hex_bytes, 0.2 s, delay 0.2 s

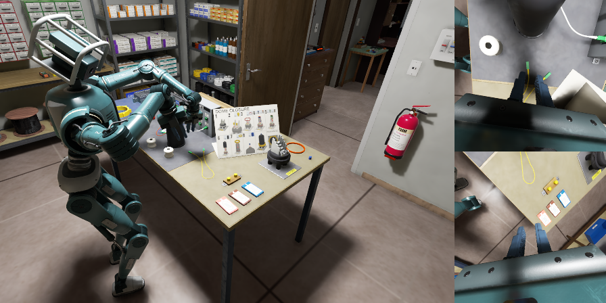R -174 552 952, 30 94 13, 92 -32 22, 20. L -187 722 1319, -15 97 18, 81 2 59, 20. Base. Camera 884, 2 55 84, 100 -3 0

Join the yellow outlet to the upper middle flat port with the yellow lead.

800800800800800800D1074B81595784386A6DCD15800800800
